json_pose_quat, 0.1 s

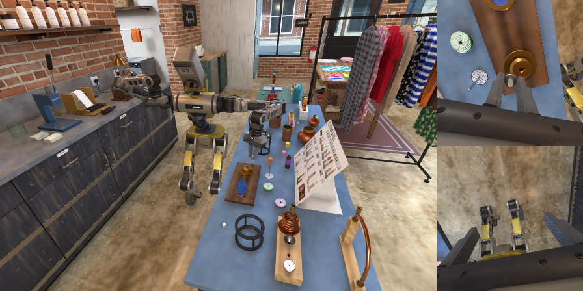R 315 -134 281, 0 0 -100, 0 -100 0, 110. L 396 400 129, 11 -6 -99, -54 -84 -1, 21. Base. Camera 1327 452 751, -83 -21 -51, -22 98 -4
{"right": {"position": [0.315, -0.134, 0.281], "rotation": [0.001, -1.000, 0.000, 0.000], "gripper": 0.110}, "left": {"position": [0.396, 0.400, 0.129], "rotation": [0.015, 0.957, -0.282, 0.061], "gripper": 0.021}, "base": [0.000, 0.000, 0.000]}

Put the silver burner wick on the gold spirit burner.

{"left": {"position": [0.376, 0.387, 0.113], "rotation": [0.019, 0.955, -0.290, 0.059], "gripper": 0.000}}
